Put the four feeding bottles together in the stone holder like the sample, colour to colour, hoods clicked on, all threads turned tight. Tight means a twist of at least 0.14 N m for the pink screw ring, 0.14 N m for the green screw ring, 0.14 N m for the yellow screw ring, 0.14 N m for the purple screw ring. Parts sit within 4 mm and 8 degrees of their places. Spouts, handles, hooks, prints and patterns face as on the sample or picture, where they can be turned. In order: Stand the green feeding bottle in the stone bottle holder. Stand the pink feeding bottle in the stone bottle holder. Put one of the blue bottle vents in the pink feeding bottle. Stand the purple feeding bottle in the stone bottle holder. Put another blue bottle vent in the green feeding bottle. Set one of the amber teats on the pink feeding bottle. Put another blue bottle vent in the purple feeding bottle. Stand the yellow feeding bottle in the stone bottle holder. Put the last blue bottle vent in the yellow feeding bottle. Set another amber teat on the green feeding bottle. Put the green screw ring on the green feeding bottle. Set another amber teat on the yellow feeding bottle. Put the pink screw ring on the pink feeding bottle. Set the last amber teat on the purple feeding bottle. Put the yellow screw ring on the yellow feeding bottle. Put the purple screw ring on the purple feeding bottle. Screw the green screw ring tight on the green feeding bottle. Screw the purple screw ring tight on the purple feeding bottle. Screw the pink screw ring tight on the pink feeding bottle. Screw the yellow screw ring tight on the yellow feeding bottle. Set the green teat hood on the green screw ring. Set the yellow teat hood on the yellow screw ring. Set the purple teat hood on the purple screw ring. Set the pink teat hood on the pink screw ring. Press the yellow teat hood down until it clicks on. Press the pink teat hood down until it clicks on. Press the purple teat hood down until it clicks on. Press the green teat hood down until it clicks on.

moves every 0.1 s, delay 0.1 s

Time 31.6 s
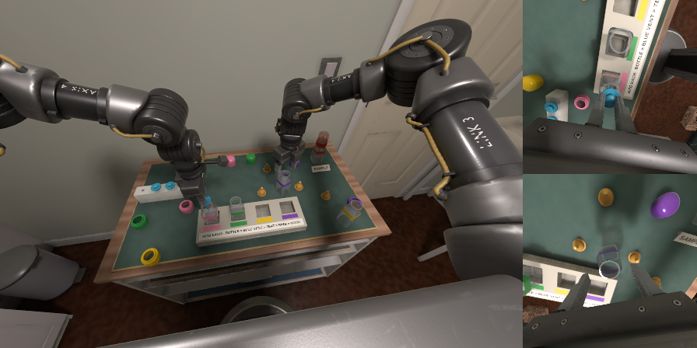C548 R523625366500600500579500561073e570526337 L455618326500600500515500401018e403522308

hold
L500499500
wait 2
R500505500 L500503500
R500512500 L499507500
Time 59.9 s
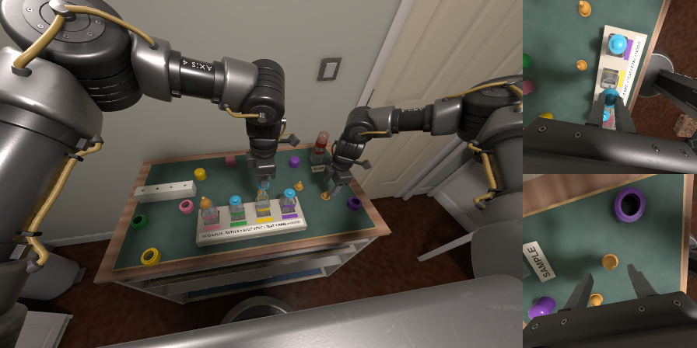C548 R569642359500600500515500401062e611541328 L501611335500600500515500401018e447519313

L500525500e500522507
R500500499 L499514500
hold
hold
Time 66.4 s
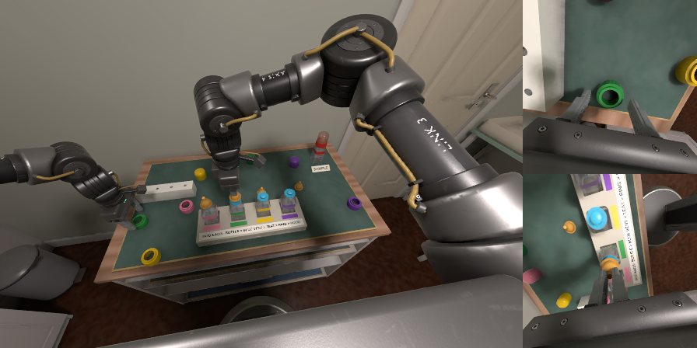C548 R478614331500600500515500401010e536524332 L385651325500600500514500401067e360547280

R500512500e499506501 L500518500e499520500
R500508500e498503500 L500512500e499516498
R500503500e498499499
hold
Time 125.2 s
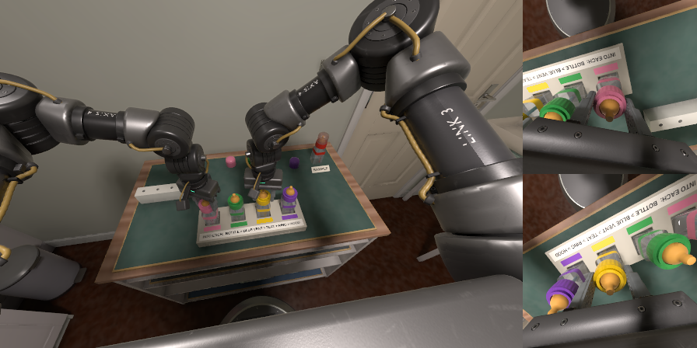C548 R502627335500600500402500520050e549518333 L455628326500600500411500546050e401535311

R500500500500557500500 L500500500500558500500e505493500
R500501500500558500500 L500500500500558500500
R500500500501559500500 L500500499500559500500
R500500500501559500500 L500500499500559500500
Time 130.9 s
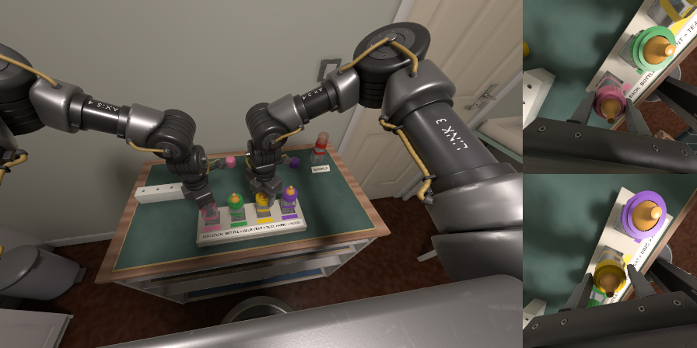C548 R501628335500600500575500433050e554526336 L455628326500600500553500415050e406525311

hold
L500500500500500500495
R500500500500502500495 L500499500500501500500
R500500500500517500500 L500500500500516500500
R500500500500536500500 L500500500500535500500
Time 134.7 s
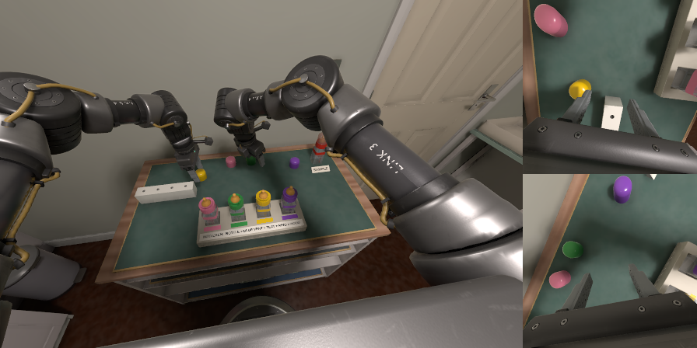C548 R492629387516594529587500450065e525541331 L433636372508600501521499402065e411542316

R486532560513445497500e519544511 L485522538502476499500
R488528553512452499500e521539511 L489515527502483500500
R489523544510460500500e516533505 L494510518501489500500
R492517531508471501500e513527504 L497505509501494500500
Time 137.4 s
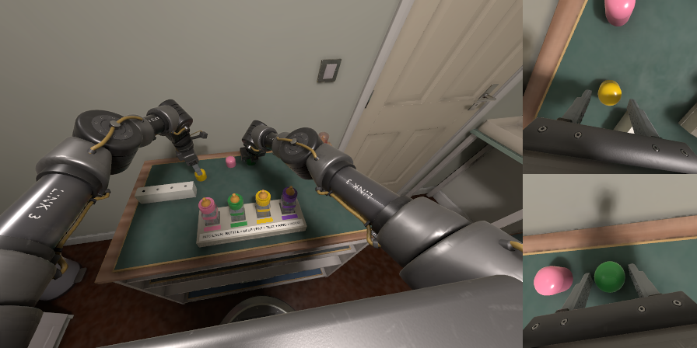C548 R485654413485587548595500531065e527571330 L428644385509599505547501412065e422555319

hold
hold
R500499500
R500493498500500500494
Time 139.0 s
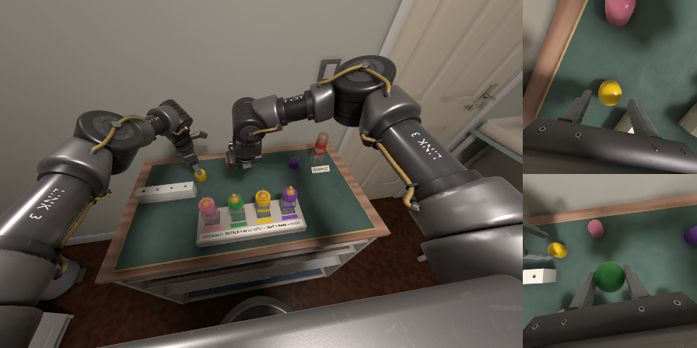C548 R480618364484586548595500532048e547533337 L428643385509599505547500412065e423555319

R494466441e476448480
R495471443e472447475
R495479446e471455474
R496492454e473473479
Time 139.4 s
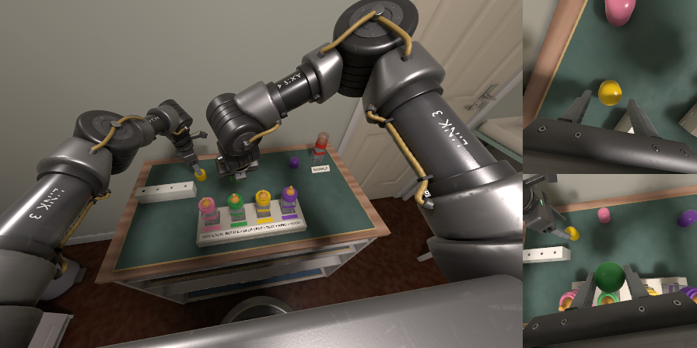C548 R479606343484586548595500532048e538515328 L428643385509599505547500412065e423556319

R497505464e476491487
R498512479
R499512489
R500508496
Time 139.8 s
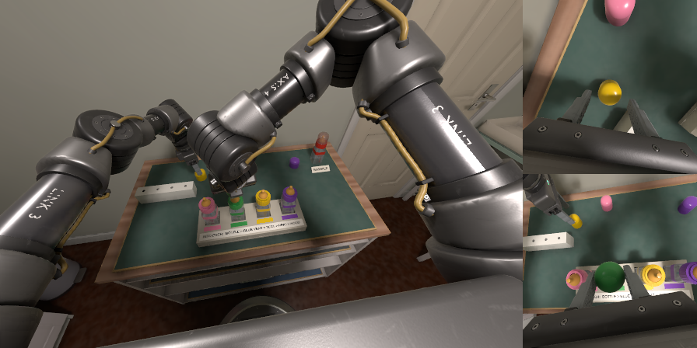C548 R478609332484587547595500531048e530513325 L428643385509599505547501412065e423555319

hold
hold
hold
hold
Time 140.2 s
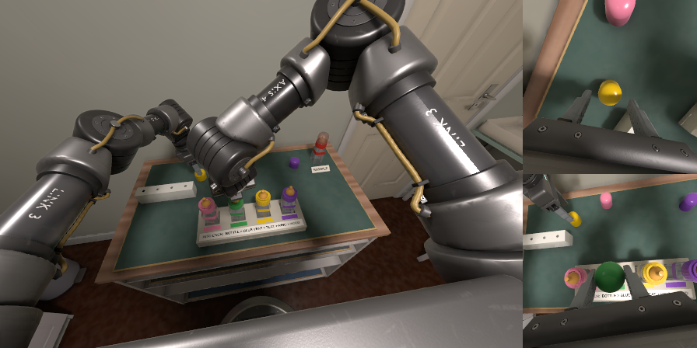C548 R478610332484587547595500531048e530514325 L428643385509599505547501412065e423555319

R500506500 L500504500
R500513500 L500509500
R500519500 L500516500
R499521500 L500521500
R500518500 L501522500
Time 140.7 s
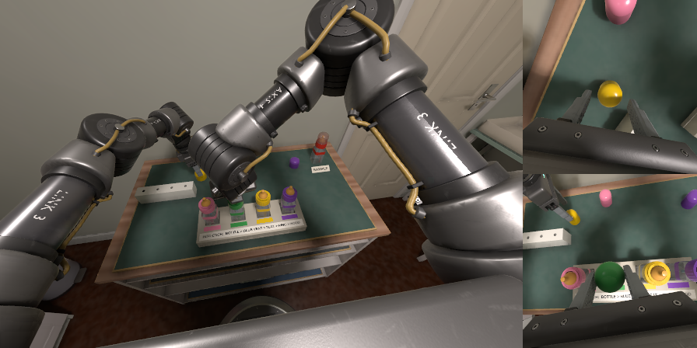C548 R478615332484587547595500531048e528519326 L428647385509599505547501412065e424560319

R500512500 L501518500
L500511500
R500501499 L500507500
hold
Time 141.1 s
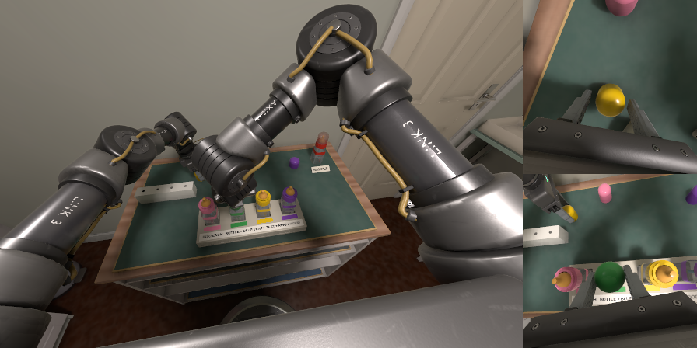C548 R478619332484587547595500531048e527521327 L428654385509599505547500412065e426565319

hold
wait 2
R500500500
hold
hold
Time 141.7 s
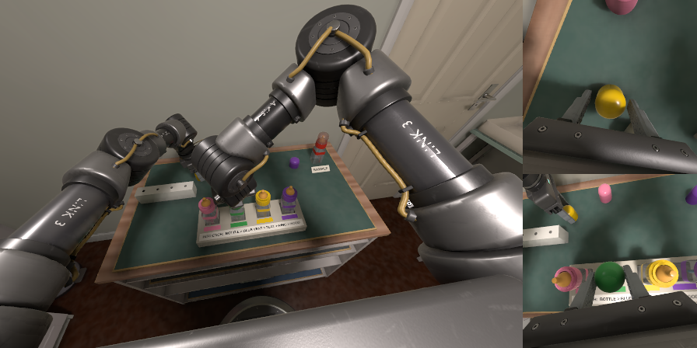C548 R478619332484587547595500531048e527521327 L428654385509599505547501412065e427565319

hold
R500500500500500500517 L500500500500500500478
hold
hold
hold
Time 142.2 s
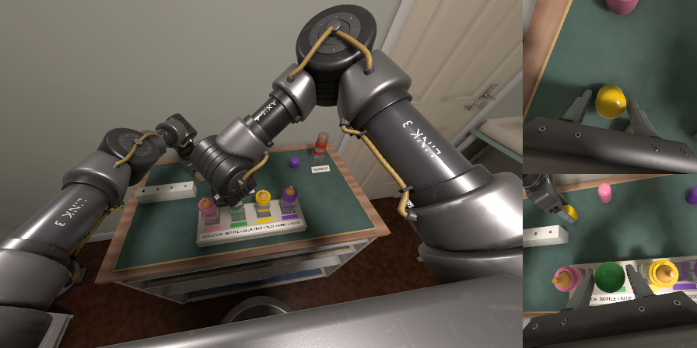C548 R478619332484587547595500531065e527521327 L428654385509599505547501412050e427565319

hold
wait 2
R500495499
R501489499
R502477501 L501494499
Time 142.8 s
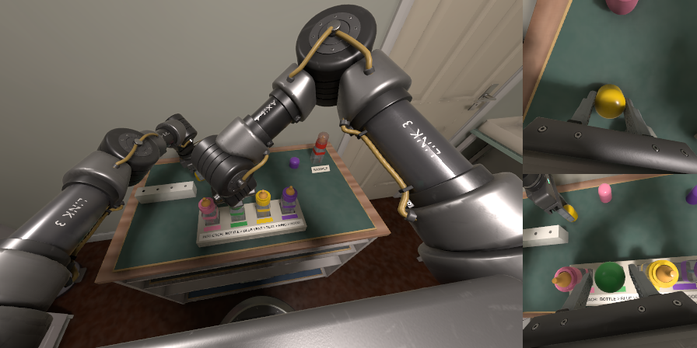C548 R478618332484587547595500531065e528520326 L428654385509599505547501412048e427565319

R503468503 L503486497
R509469511498500500500 L512475491
R517479519497500499500 L524469482499500499500
R528493532495500499500 L538464474
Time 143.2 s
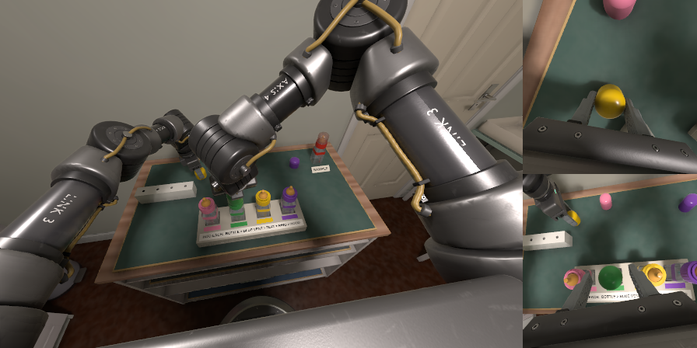C548 R480607335485587546595500531065e537513327 L431649383509599506547501412048e420555319

R536504542494500498500 L548464467
R541516548493500498500e556517518 L553464464
R542523547492500498500 L554464462
R540526545493500498500 L552465462
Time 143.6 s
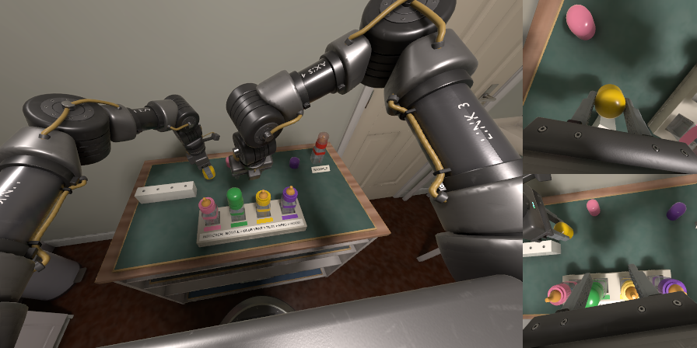C548 R493610350487591539595500531065e556518333 L448635371509599505547500412048e413543316

R540528546493500498500 L552465462
R539529546493500498500 L553465462
R540528546493500498500 L553466463
R539527545493500498500 L553467463e525474499
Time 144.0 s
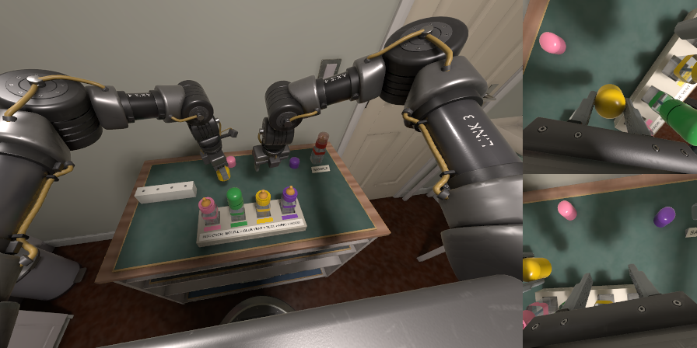C548 R508620368490595529595501531065e569528337 L469621357510599506547501412048e417534316

R540527546494500498500 L553467462e532467497
R539527545494500498500 L552470463e535470496
R540527546494500498500 L550475464e535477496
R538526545494500497500 L542488469e531492499
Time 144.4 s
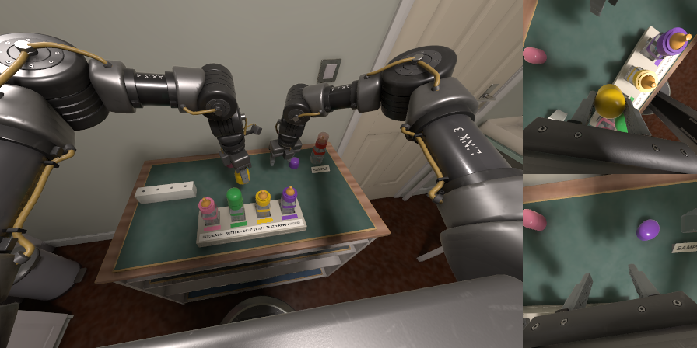C548 R523631387493598520595501531065e572538339 L489609344509599505547500412048e430523315

R535525543494500497500 L533501476e526501501
R530523537494500498500e472537505 L521510484
R524519530496500498500e469539502 L511512492
R517513520497500499500 L504509497
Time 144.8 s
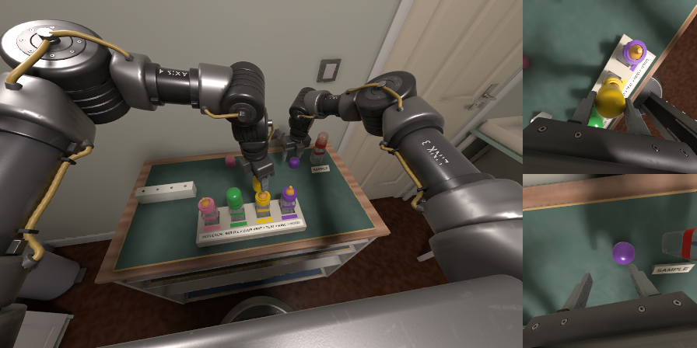C548 R536641402495599512595501531065e562551340 L501609335509599505547500412048e437524316

R511507513
R505502507
hold
hold
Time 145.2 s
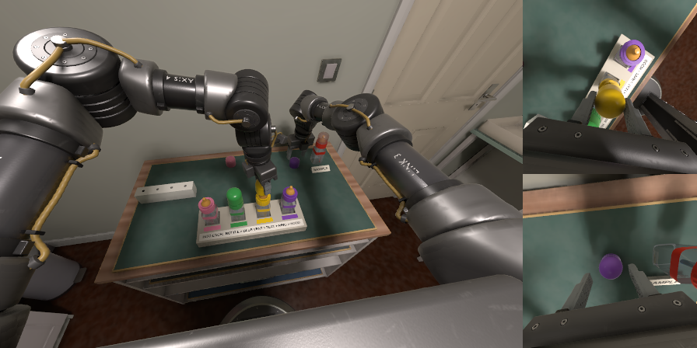C548 R540643407496599510595501531065e556556340 L501610335510599505547500412048e438525316

hold
L500500500
hold
R499499500
hold
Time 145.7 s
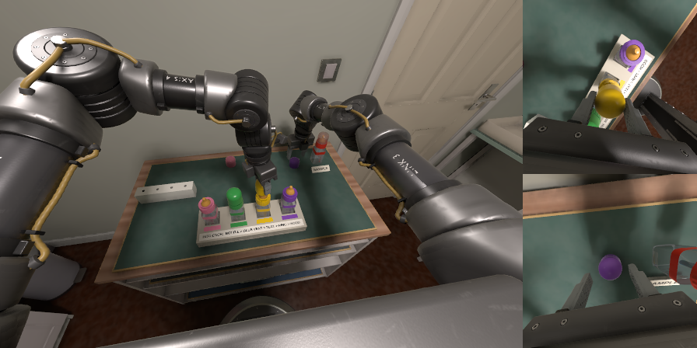C548 R540643407496599510595501531065e556556340 L501610335510599505547500412048e438525316

R499500500
hold
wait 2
R500504499 L500506499
R500509499 L500512499
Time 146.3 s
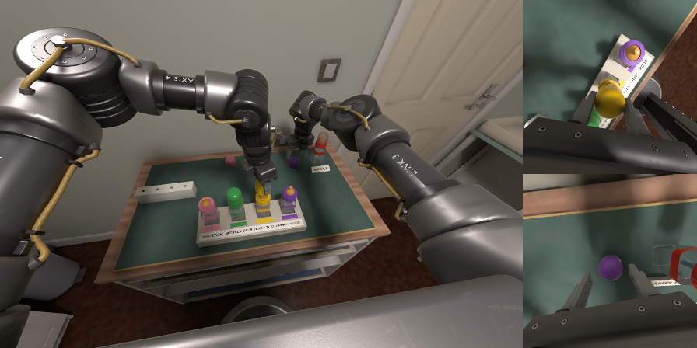C548 R540644407496599510595501531065e556557340 L501611335510599505547500412048e438525316

R500516500 L500519500
R500521500 L500521500
R500521500500500499500 L500518500
R500517500 L500511500
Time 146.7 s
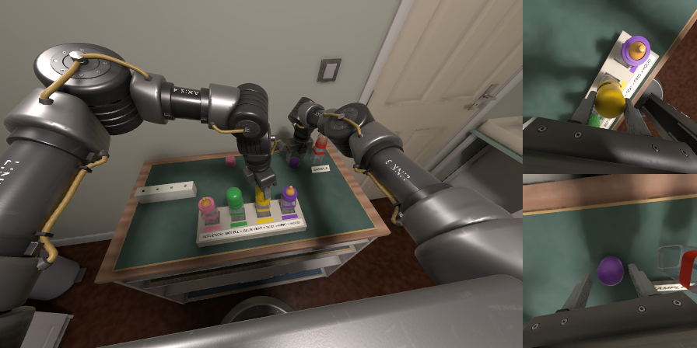C548 R540651407496599510595500531065e553563339 L501618335509599505547500412048e438530317

R499511500 L500505499
R500507500
R500504500
hold
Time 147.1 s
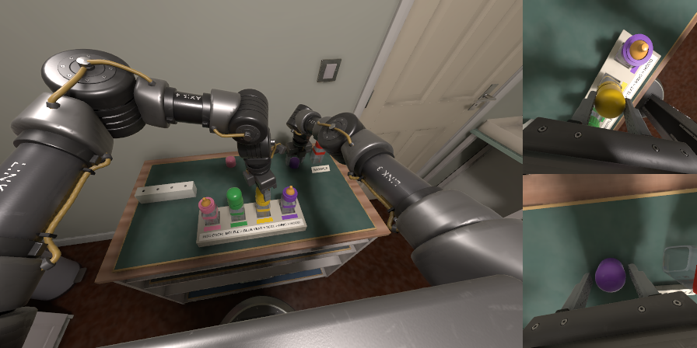C548 R540654407497599510595500531065e551566339 L501619335510599505547500412048e438531318

hold
L499502500500499500500
hold
hold
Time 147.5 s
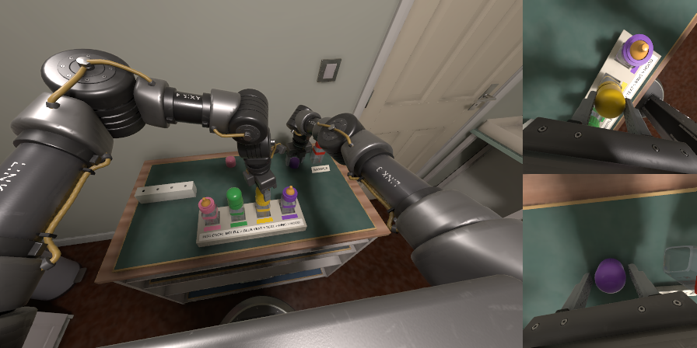C548 R540654407497599510595500531065e551566339 L501619335510599505547500412048e438531318

L500502500
L500500500
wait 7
R500500500500500500478 L500500500500500500517
hold
hold
hold
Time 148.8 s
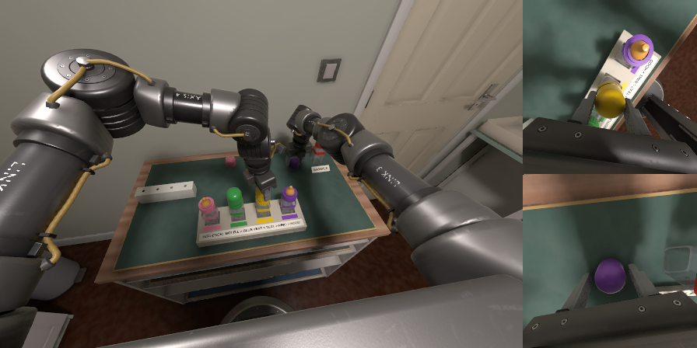C548 R540654407497599510595500531052e551566338 L501619335509599505548500412059e438531318

hold
hold
R500498500 L500498500
R500492498 L500494500
R499484494 L499487500
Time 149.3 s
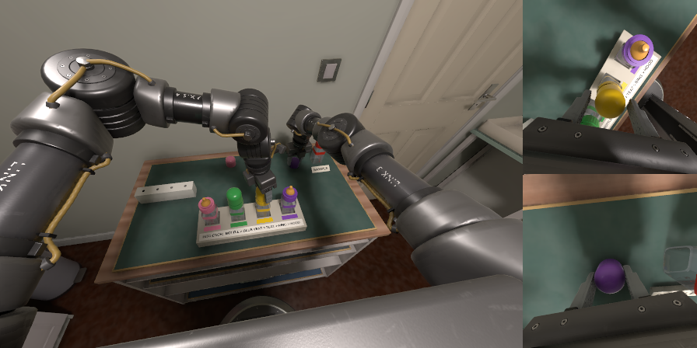C548 R540654407497599510595500531048e552565339 L501618335509599505548500412065e438530317

R497474484 L499477501
R494466474 L498470502500499500500
R491460462 L494472511501496499500
R489459453 L489480520502493497500
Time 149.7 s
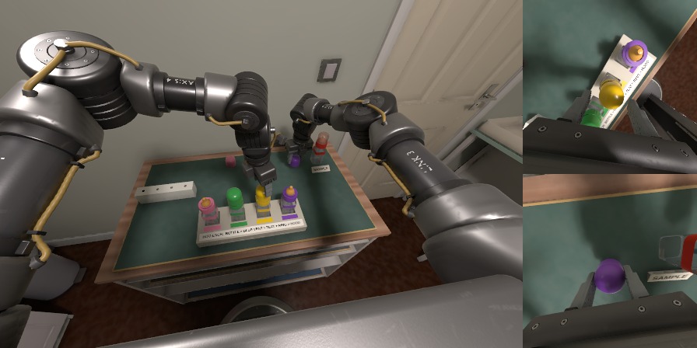C548 R538642398497599511595499531048e568550340 L500609336510599506549500413065e437524316

R487458446 L481491536503488495500
R486459444 L475501547504484493500
R486459443 L471513555505481493500
R486459444e518466490 L471522555506481493500
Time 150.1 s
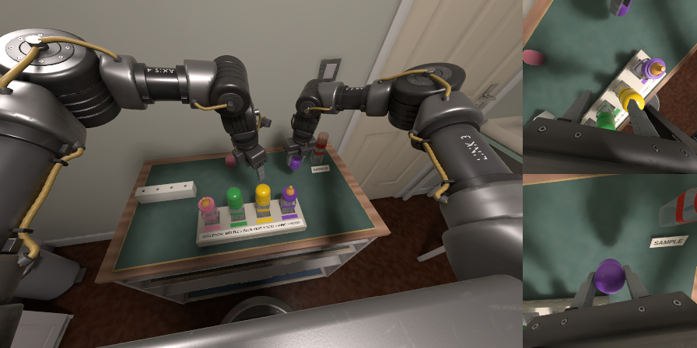C548 R533626378497599511595499531048e583537338 L492608353516598513565500424065e428527316

R486459444e510459489 L472529553507482494500
R487459443e505455487 L472532552507483494500
R487463443e500456486 L471533552507482495500
R487470445e497464488 L471534552508482495500
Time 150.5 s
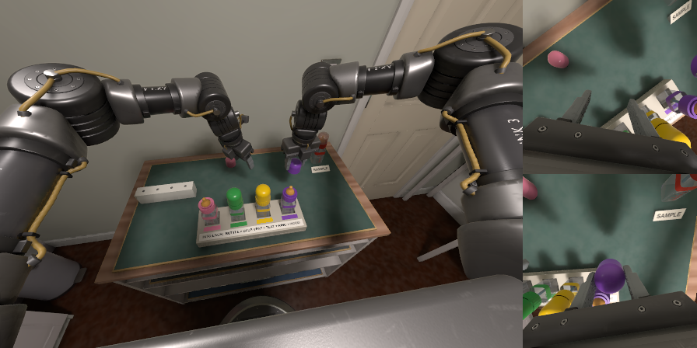C548 R528610357496599512595500532048e586521333 L481620373518595525581499441065e422538318

R489485452e495478493 L472533552508482495500
R492500461 L472533553508483496500
R495511473 L472533552508483497500
R497513485 L474531549509484497500
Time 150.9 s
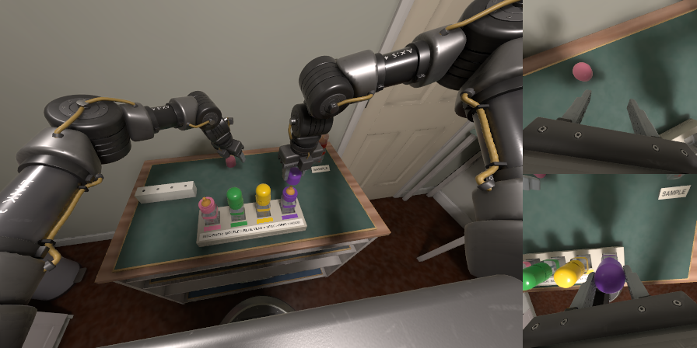C548 R525608341497599511595500531048e584516332 L469632393516591538592500462065e423551319

R499510494 L478526542508486498500
L481522535507488499500
L487515525505491499500
R500500499 L492510516503494499500
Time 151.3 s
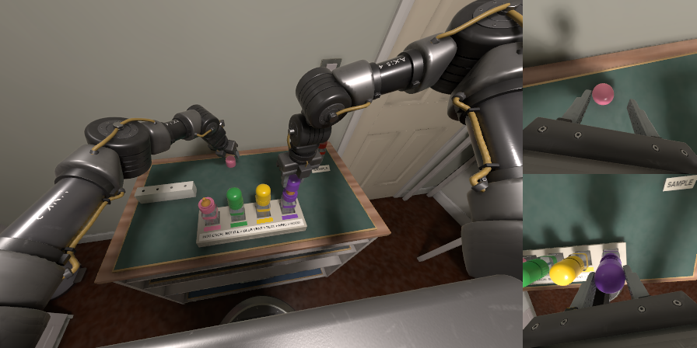C548 R525610339497599510595500531048e583518332 L461641406511587547597500477065e430561319

L497505508
L498502503501499500500
hold
hold
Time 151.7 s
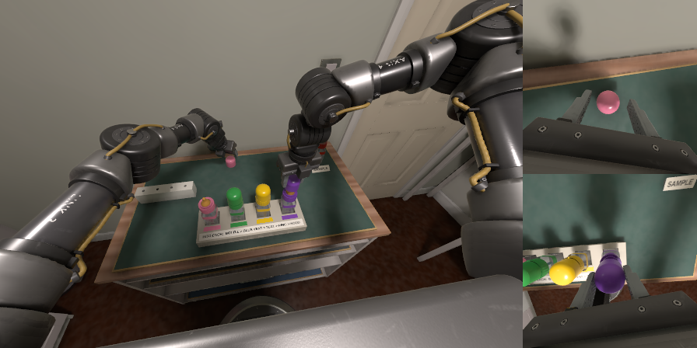C548 R525610339497599510595500531048e583518332 L460642408510587549598500480065e431563319

L501499500
R500501500 L501501500
R500507500 L501505500
R500514500 L501511500
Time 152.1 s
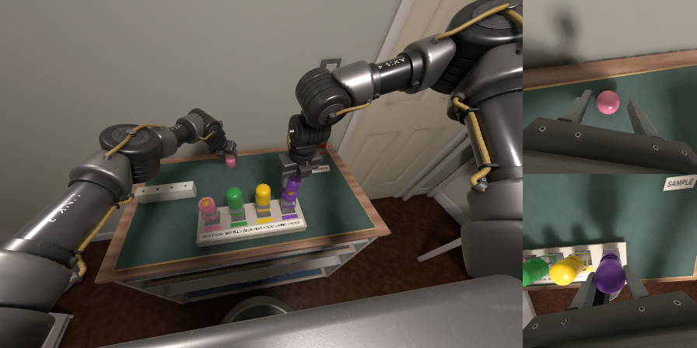C548 R525611339497599510595500531048e583519333 L460643408510587549598500480065e432563319

R500520500 L500517500
R500521500 L500521500
R500517500 L500520500
R500510500 L500516500
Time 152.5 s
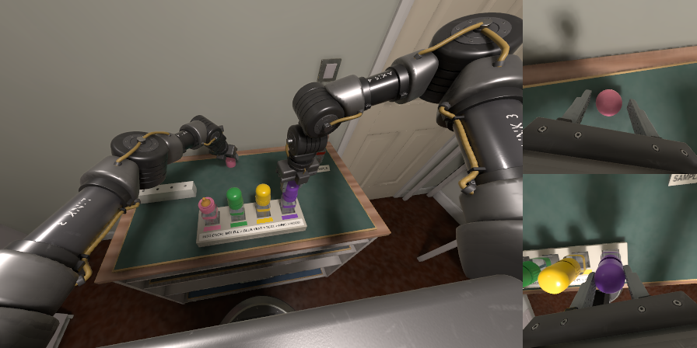C548 R525618339497599510595500531048e582524335 L460650408510587549598500480065e435568318

L500511500
L500507500
L500503500
hold
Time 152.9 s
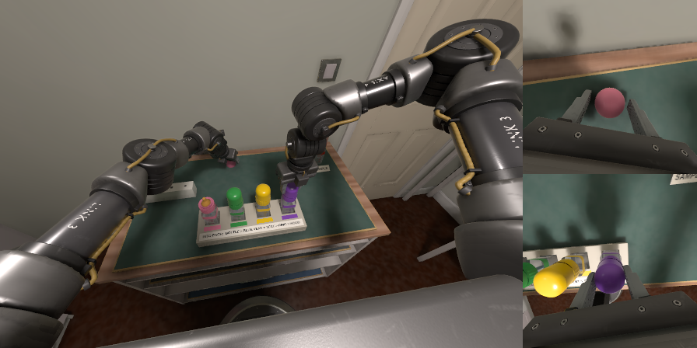C548 R525619340497599510595500531048e582525335 L460653409510587549598500480065e437571318

hold
R500500500
hold
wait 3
R500500500500500500512 L500500500500500500478
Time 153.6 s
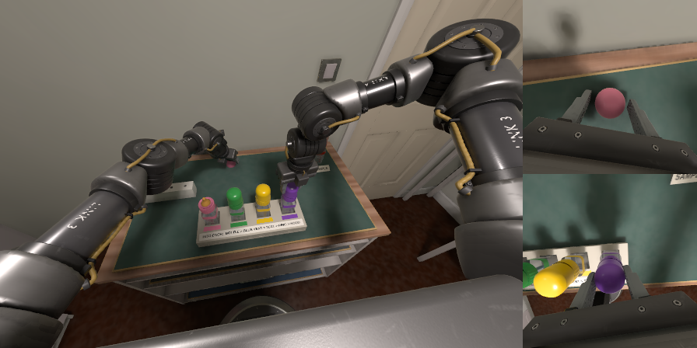C548 R525619340497599510595500531048e582525335 L460653408510587549598500480065e437571318

hold
hold
hold
hold
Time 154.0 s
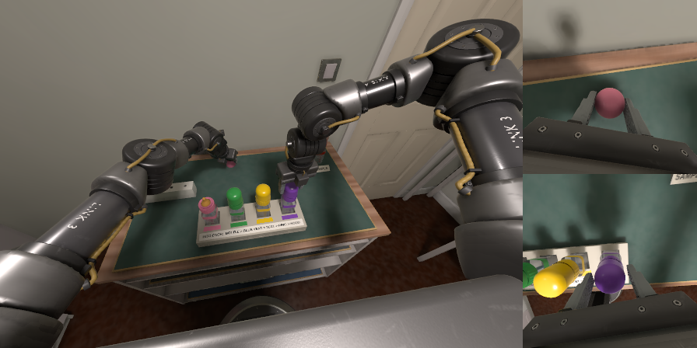C548 R525619340497599510595500531060e582525335 L460653408510587549598500480048e437571318

hold
R500496499 L500496499
R500490499 L500490498
R499479499 L499481491
R498466499 L498472478
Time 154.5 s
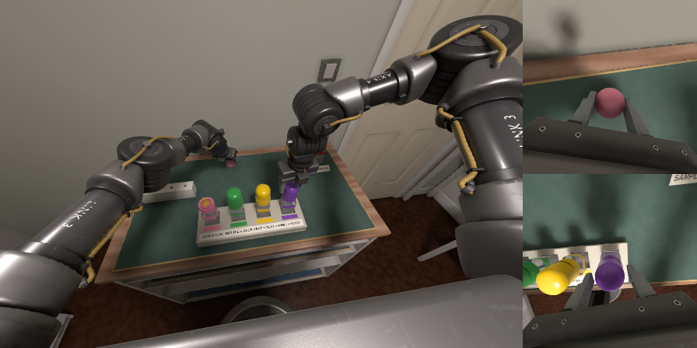C548 R524616339497599510595500531060e582522334 L460650407510587549598500480048e433568318

R491462498499500500500 L496465463
R479469496497500499500 L495462450
R465482494495500499500 L495463443
R453493492494500498500e452493503 L495464441
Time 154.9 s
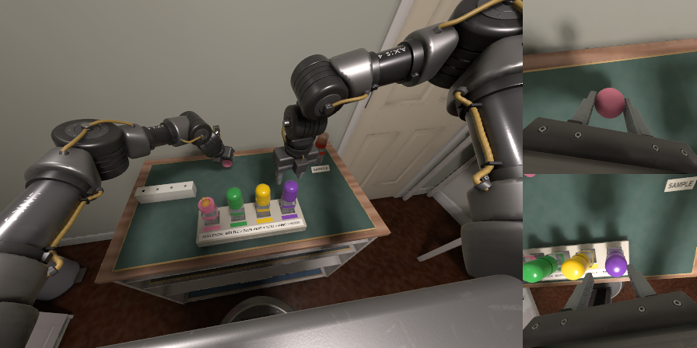C548 R517604338497600507595500531060e577515332 L459636391510586550598500480048e410556316

R453503493494500498500 L495466442
R461513494495500498500 L495466442
R475517495 L495465440
R488517497 L496464441
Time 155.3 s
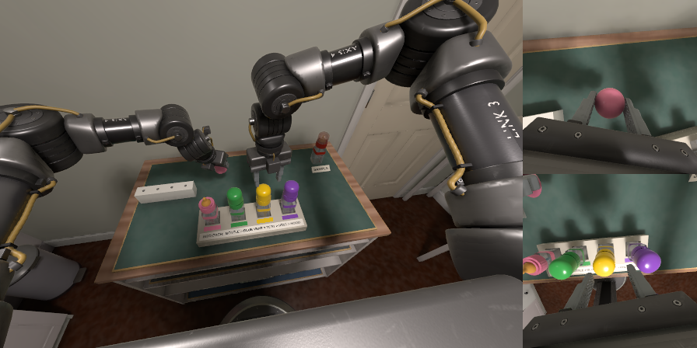C548 R503607335500600500595500531060e561517333 L458622368511586550598500480048e397546311

R497512499 L497465440
R500506500 L497465440e492459489
L495468442e498448487
L495474444e503447487
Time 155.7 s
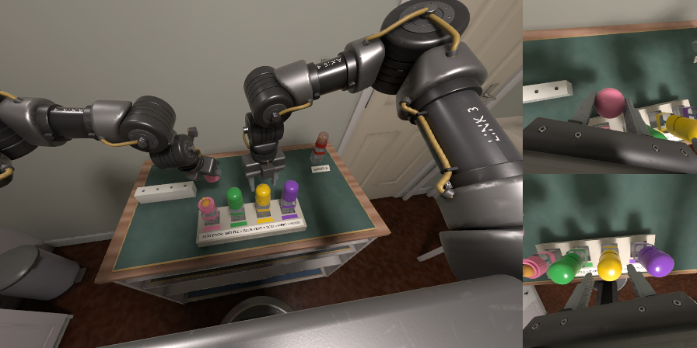C548 R501610335500600500595500531060e559519334 L456609346511586550598500479048e392531306

L496486450e507458490
L497499459e511471495
L498509472
L499513484
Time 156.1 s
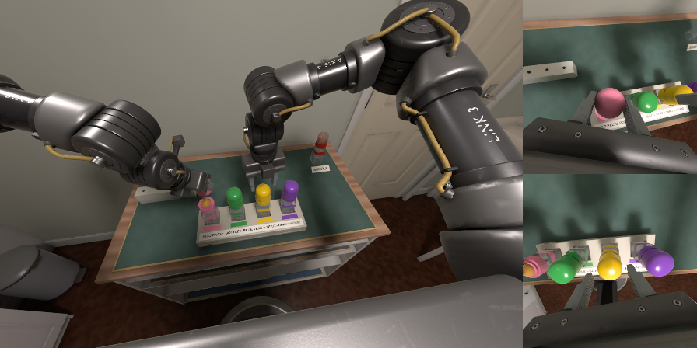C548 R501610335500600500595500531060e559519335 L455607330510586550598500479048e395519304

L499511493
hold
hold
hold
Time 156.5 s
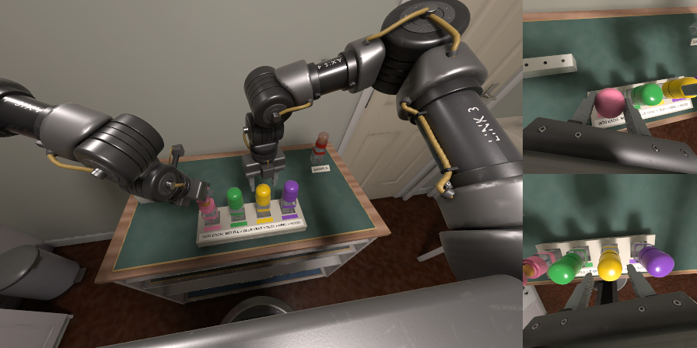C548 R501610335500600500595500531060e559519334 L455609328510586549598500480048e396520305

hold
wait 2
R501500500 L501501500
R501500500
hold
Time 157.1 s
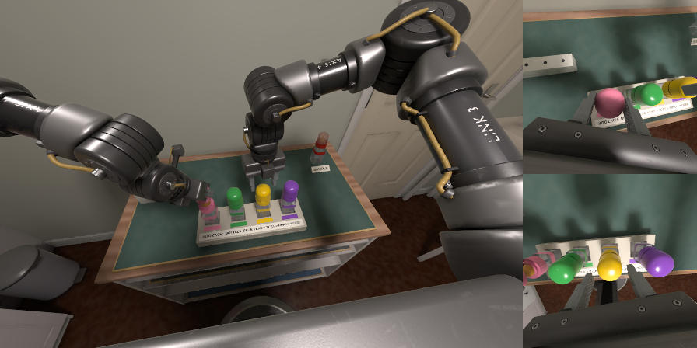C548 R502610335500600500595500531060e559519334 L455609328510587549598500480048e396521305

hold
hold
L499505500
L499512500
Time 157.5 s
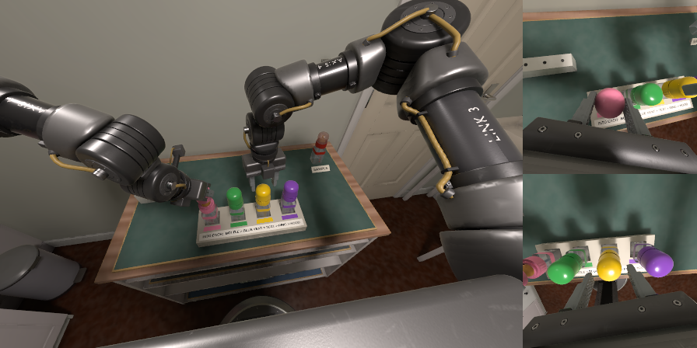C548 R502610335500600500595500531060e559519334 L455610328510586549598500480048e396521305

L500519500
L500520500
L500516500
L500511500
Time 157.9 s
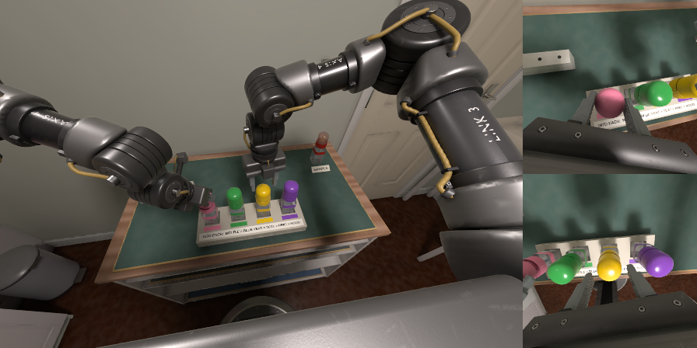C548 R502610335500600500595500531060e559519334 L455617328510587549598500479048e396528307

hold
hold
hold
hold
L500500500500500500500
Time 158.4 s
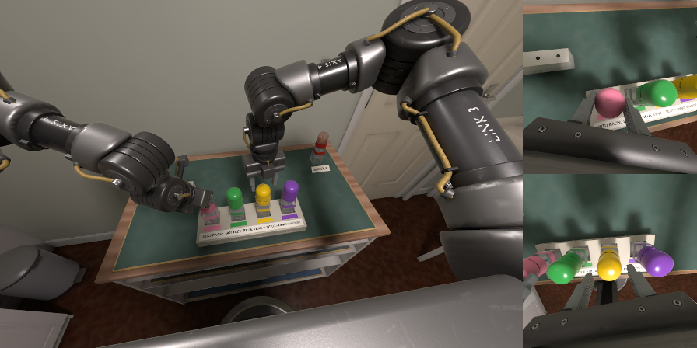C548 R502610335500600500595500531060e559519334 L455618328510586550598500480048e397529308

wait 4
L500500500
hold
hold
L500500500500500500512
hold
hold
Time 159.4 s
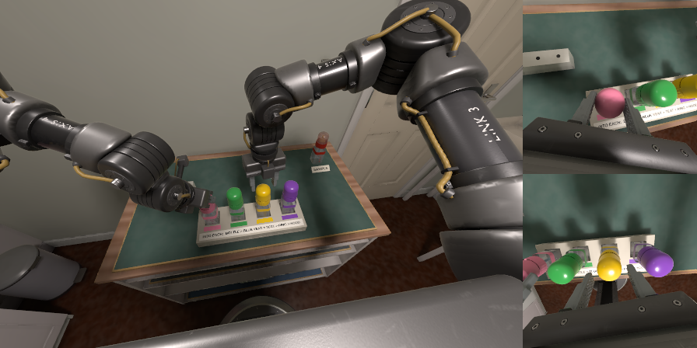C548 R502610335500600500595500531060e559519334 L455618328510586550598500480056e397529308

hold
L500499500
L500494500499500500500
L500486500
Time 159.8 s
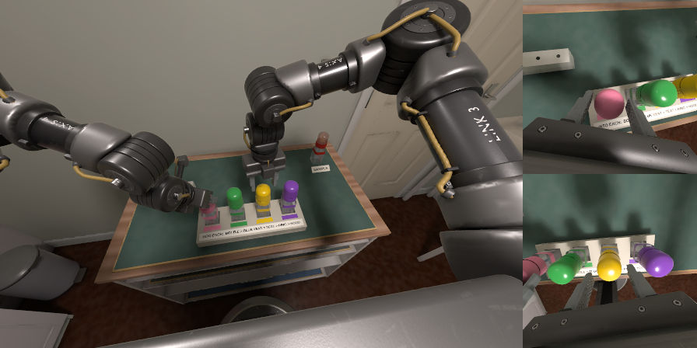C548 R502610335500600500595500531060e559519334 L455617328510586549598500480060e396528308

L500476499497499501500
L500470499493498502500
L500475499483494503500
L499484498474491504500
